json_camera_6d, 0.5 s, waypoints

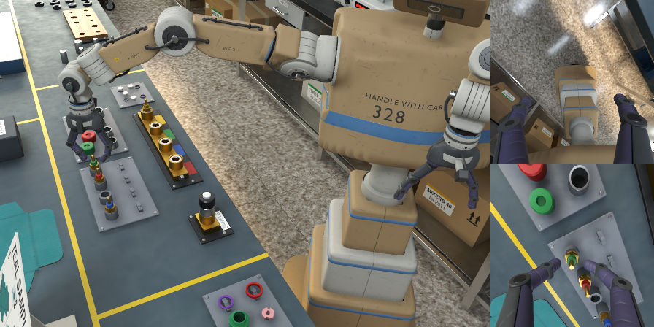R -409 -19 1225, -4 78 63, 100 6 -2, 34, tips 0 -26 146, 0 25 146. L 396 73 947, -3 78 63, -99 -12 10, 126, tips 0 75 146, 0 -74 147. Base. Camera 828, 4 -78 -63
{"right": {"position": [-0.409, -0.019, 1.225], "rotation": [0.056, -0.624, 0.779, 0.998, 0.063, -0.022], "gripper": 0.034, "thumb": [0.000, -0.026, 0.146], "index": [0.000, 0.025, 0.146]}, "left": {"position": [0.396, 0.073, 0.947], "rotation": [-0.155, 0.616, -0.772, -0.987, -0.124, 0.099], "gripper": 0.126, "thumb": [0.000, 0.075, 0.146], "index": [0.000, -0.074, 0.147]}, "base": [0.000, 0.000, 0.000]}

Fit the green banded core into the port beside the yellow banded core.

{"right": {"position": [-0.410, -0.001, 1.238], "rotation": [0.055, -0.625, 0.779, 0.998, 0.061, -0.022], "gripper": 0.034, "thumb": [0.000, -0.026, 0.146], "index": [0.000, 0.025, 0.146]}, "left": {"position": [0.396, 0.073, 0.947], "rotation": [-0.155, 0.616, -0.773, -0.987, -0.124, 0.099], "gripper": 0.126, "thumb": [0.000, 0.075, 0.146], "index": [0.000, -0.074, 0.147]}, "base": [0.000, 0.000, 0.000]}
